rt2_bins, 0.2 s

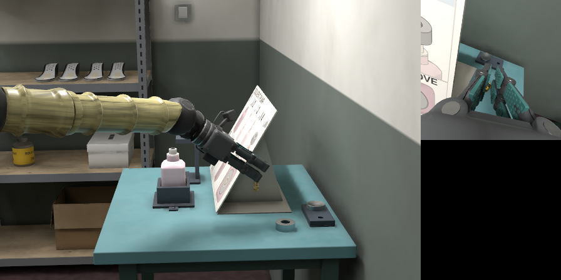R 902 -461 136, 81 -8 -59, -9 -100 0, 11. Base. Camera 452 -1814 553, 23 94 -24, 97 -24 -1

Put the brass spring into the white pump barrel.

0 100 149 139 128 128 130 237 128 128 128
